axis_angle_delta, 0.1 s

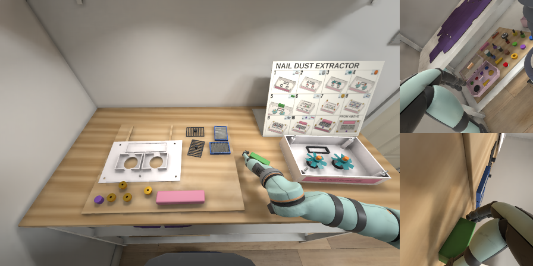R 463 -218 820, 65 -49 -58, 61 79 1, 81, tips 13 -9 104, 18 88 105, 4 87 105. L 70 331 469, 0 0 -100, -100 0 0, 81, tips 13 10 103, 18 -89 104, 3 -89 105. Base. Head 0 38. Camera 174 0 1309, 66 0 -75, 0 -100 0

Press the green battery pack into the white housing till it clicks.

right position: 0.0 0.0 0.1; rotation: 0.55 0.84 0.00 3.7; thumb: 0.0 0.0 0.0; index: 0.1 0.0 0.0; middle: 0.0 0.0 0.0
left position: 0.0 0.0 0.0; rotation: 0.90 0.44 0.03 0.1
base: 0.0 0.0 0.0
